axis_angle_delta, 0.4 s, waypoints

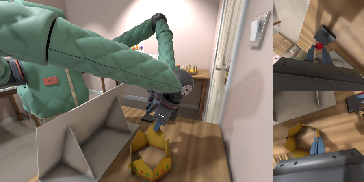R 719 180 109, -34 -10 -94, -28 96 0, 1. L 549 323 66, -56 -10 -82, 61 -72 -33, 25. Base. Camera 969 -152 423, -69 64 -35, 70 72 -6

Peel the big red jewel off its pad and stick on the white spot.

right position: 0.0 0.0 0.0; gripper: 0.0
left position: 0.1 0.1 0.2; rotation: -0.26 0.96 -0.09 0.1; gripper: 2.3
base: 0.0 0.0 0.0
